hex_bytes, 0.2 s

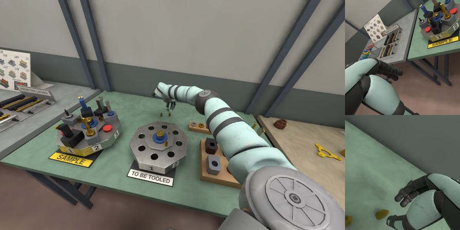R 22 458 655, 0 100 -1, 61 1 79, 25, tips 12 21 105, 20 57 105, 6 58 106. L -386 166 -116, 0 100 0, 58 0 -81, 81, tips 13 10 103, 18 -89 104, 3 -90 105. Base. Head -36 31. Camera 1368, 5 61 79, 100 -8 0

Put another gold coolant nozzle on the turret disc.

81081D8237F07FC7EFB17800800800800800800800800800800800800800800800000800800800800800800800800800800800800800800
